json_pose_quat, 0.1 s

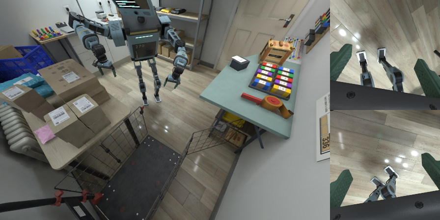R 463 -405 908, 0 -4 -100, -50 -87 3, 110. L 639 106 773, -20 -30 -93, -19 -92 34, 99. Base. Camera 1468 -208 1490, -61 19 -77, 32 95 -2
{"right": {"position": [0.463, -0.405, 0.908], "rotation": [0.017, 0.966, -0.257, 0.005], "gripper": 0.110}, "left": {"position": [0.639, 0.106, 0.773], "rotation": [0.165, 0.976, -0.114, -0.083], "gripper": 0.099}, "base": [0.000, 0.000, 0.000]}

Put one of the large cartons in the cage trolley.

{"right": {"position": [0.470, -0.408, 0.922], "rotation": [0.019, 0.958, -0.287, 0.008]}, "left": {"position": [0.624, 0.083, 0.799], "rotation": [0.185, 0.970, -0.126, -0.093], "gripper": 0.094}}
